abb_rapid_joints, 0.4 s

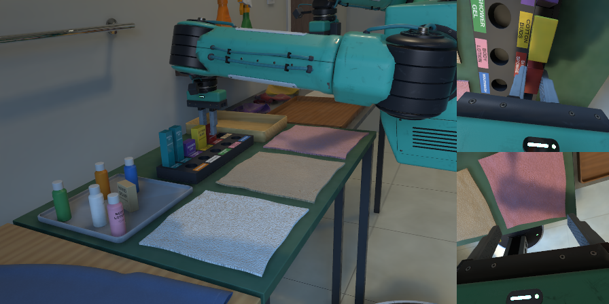R joints 114 60 -92 126 -69 98 -112, 431 -257 989, 0 0 -100, 0 -100 0, 110. L joints 96 6 -106 65 102 -79 152, 690 -19 816, 0 0 -100, 99 10 0, 21. Torso joints 493. Base. Camera -68 942 1173, 55 -77 -33, -82 -57 -6
T_ROB_R: MoveAbsJ [114.2,59.9,-92.2,126.1,-69.1,97.8,-112.5], vmax, fine, tool0;
T_ROB_R: g_MoveTo 110.0;
T_ROB_L: MoveAbsJ [96.3,6.4,-105.5,64.9,101.9,-79.2,152.5], vmax, fine, tool0;
T_ROB_L: g_MoveTo 21.4;
Set_torso [492.6];
Set_base [0.0,0.0,0.0];

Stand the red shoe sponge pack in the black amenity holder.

T_ROB_L: MoveAbsJ [96.1,6.3,-105.5,64.8,101.8,-79.0,152.5], vmax, fine, tool0;
T_ROB_L: g_MoveTo 17.8;
Set_base [0.1,-0.2,0.0];
